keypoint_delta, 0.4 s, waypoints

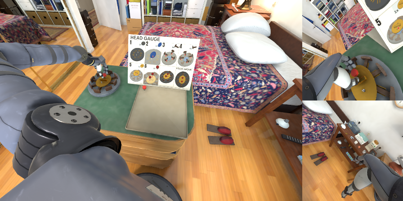R 476 260 163, 0 100 0, 97 0 23, 96, tips 15 -12 123, 21 106 124, 4 106 125, -13 107 122, -28 104 102. L -312 486 631, 0 100 -1, -19 -1 -98, 31, tips 16 -24 124, 24 -70 125, 7 -69 125, -10 -41 65, -22 -40 58. Base. Camera 554, 0 77 64, 100 0 0

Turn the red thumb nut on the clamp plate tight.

R500500499 L499500501531500501472500504t500500500i500501500m500500500r500500501l500501501 B500500500
